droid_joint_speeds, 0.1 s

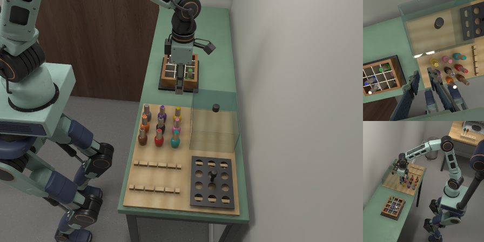R joints 20 23 35 105 -15 57 22, 487 75 139, 1 1 -100, 0 -100 -1, 27. Torso joints 334. Camera 482 -634 779, 2 65 -76, 100 5 7

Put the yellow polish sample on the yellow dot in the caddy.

[0.21, 0.05, -0.10, 0.08, -0.01, -0.12, -0.28, 0.80, 0.000]
